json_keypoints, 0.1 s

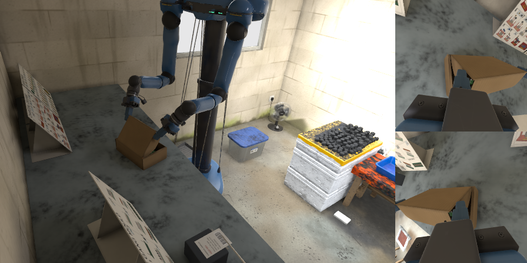R 560 -180 1013, 65 25 -72, 0 -95 -33, 0. L 622 61 1012, 44 -54 -72, -48 -82 32, 0. Base. Camera 1530 713 1739, -77 -36 -52, -46 88 8
{"right": {"points": [481.4, -210.4, 1098.7, 559.7, -171.0, 1016.1, 559.8, -189.9, 1009.6]}, "left": {"points": [569.5, 125.9, 1098.3, 617.6, 53.1, 1015.2, 627.1, 69.5, 1008.8]}, "base": [0.0, 0.0, 0.000]}

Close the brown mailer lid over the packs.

{"right": {"points": [461.1, -199.6, 1065.2, 543.7, -159.9, 987.0, 544.5, -178.9, 980.8]}, "left": {"points": [546.5, 127.2, 1063.7, 598.8, 51.2, 986.2, 609.0, 67.5, 979.8]}, "base": [0.1, 0.0, 0.000]}
